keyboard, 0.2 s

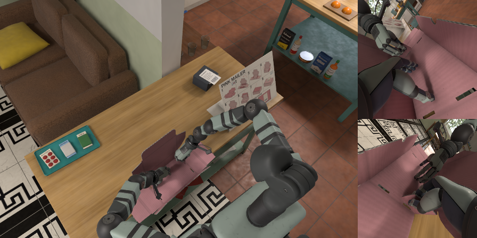R 73 1263 581, -3 100 3, -82 -1 -58, 0, tips 12 25 103, 17 34 102, 4 34 102, -10 38 102. L -21 1286 486, 1 100 2, -67 3 -74, 80, tips 12 6 103, 18 -86 105, 4 -86 106, -10 -87 102. Base. Camera 2120, 4 83 55, 100 -5 0

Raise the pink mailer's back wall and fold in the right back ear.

R> f2 s1 middle 0 -1 -1 L> x15
